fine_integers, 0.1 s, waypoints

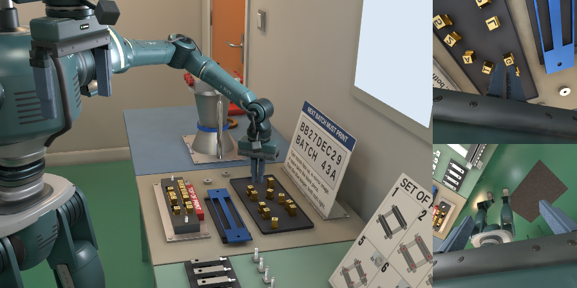R 369 -192 520, 0 0 -100, 0 -100 0, 110. L 365 524 80, 0 0 -100, -100 -9 0, 7. Base. Camera 887 -752 749, -42 82 -38, 89 46 0
36934,-19181,52013,-31411,-4,-11,11000,36547,52351,8049,23226,-21126,60,749,0,0,0

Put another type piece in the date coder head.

36953,-19161,51910,-31412,-3,-7,11000,39056,55054,5392,21680,-22691,61,2300,64,-27,-6
